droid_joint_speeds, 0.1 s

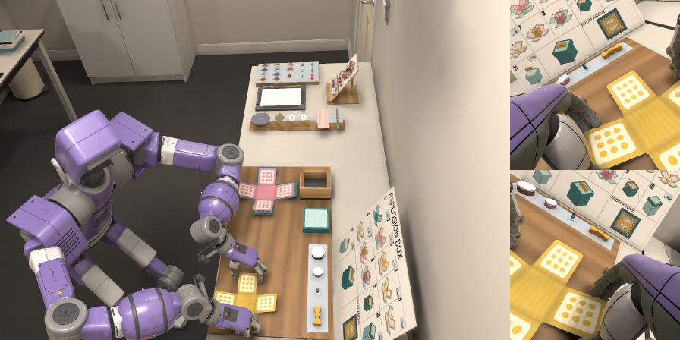R joints -56 144 75 90 71 -42 42, 622 -74 27, -4 9 -100, 91 41 0, 52, tips 15 14 124, 24 82 126, 7 80 125, -10 40 65. L joints 105 32 -82 110 38 -94 99, 556 72 28, 4 -9 -99, -91 -41 0, 53, tips 15 -13 124, 24 -82 125, 6 -81 125, -10 -40 63. Torso joints 329. Base. Camera 1066 -521 1269, -41 57 -71, 86 50 -10

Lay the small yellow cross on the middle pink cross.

[0.13, -0.04, 0.02, 0.16, -0.04, -0.15, 0.21, 0.62, 0.000, 0.000, 0.000, 0.001, -0.012, 0.000, 0.000, 0.000, 0.000, 0.000, 0.000, -0.017, 0.14, 0.11, 0.02, 0.11, 0.16, 0.04, -0.12, 0.61, 0.000, 0.000, 0.000, 0.000, 0.000, 0.000, 0.000, 0.009, 0.000, 0.000, 0.000, 0.000, -0.002, 0.000, 0.000, 0.00]
